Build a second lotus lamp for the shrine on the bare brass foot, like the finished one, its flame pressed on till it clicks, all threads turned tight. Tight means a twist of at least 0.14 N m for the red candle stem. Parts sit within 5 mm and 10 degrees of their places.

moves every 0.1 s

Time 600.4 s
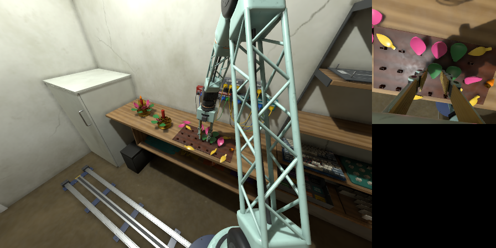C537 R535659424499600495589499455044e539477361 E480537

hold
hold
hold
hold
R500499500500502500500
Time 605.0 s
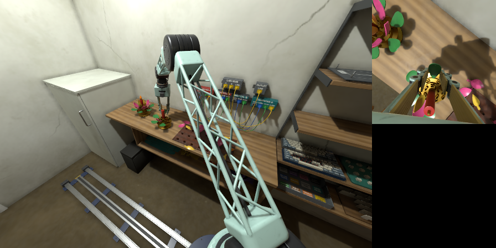C537 R452644493495600505600505501040e495516386 E480537

hold
hold
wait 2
R500500499500501500500
R500502499
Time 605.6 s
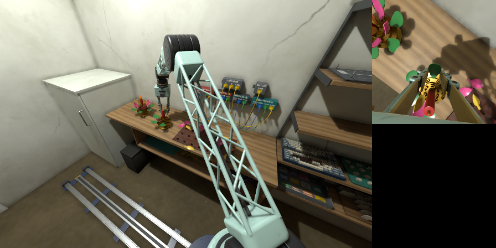C537 R452644492495600504600505500040e495516386 E480537

R500504499
R500506500
R500506500
R500505500
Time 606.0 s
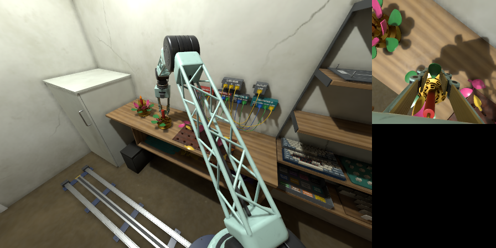C537 R452646492495600504600505500040e495517387 E480537

R500506500
R500506500
R500506500
R500504500
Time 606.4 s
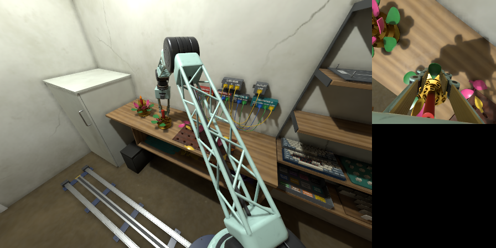C537 R452649492495600504600505500040e495518387 E480537

R500503500
hold
hold
R500500500499500500515
hold
